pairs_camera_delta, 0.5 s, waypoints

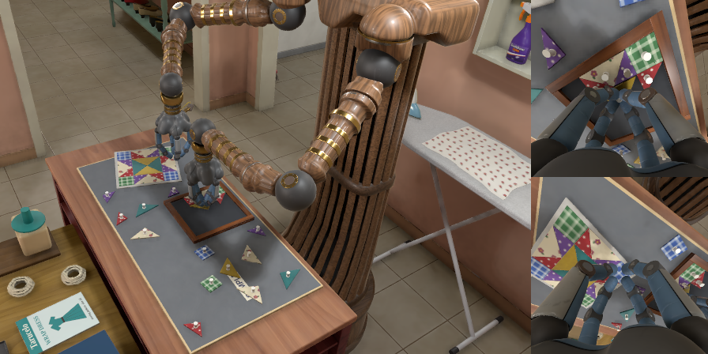R -333 -87 1907, -6 80 60, 32 59 -74, 17, tips 0 -19 179, 19 0 179, 0 18 179, -18 0 179. L -211 80 1783, -5 79 61, 66 -43 62, 5, tips 0 11 179, 12 0 179, 0 -13 179, -12 0 179. Base. Camera 2078, 6 -79 -61

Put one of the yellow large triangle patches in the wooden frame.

R: position x=+0 y=+0 z=+0 rotation rx=+0.1 ry=-0.5 rz=-0.2 thumb thumb_x=+0 thumb_y=-1 thumb_z=+0 index index_x=+0 index_y=+0 index_z=+0 middle middle_x=+0 middle_y=+1 middle_z=+0 ring ring_x=-1 ring_y=+0 ring_z=+0 | L: position x=+0 y=-1 z=+2 rotation rx=+0.0 ry=+0.6 rz=+0.5 grip=-5 thumb thumb_x=+0 thumb_y=-9 thumb_z=-5 index index_x=-12 index_y=+0 index_z=-7 middle middle_x=+0 middle_y=+13 middle_z=-7 ring ring_x=+13 ring_y=+0 ring_z=-8 | base forward=+0 left=+0 turn_left=+0.0
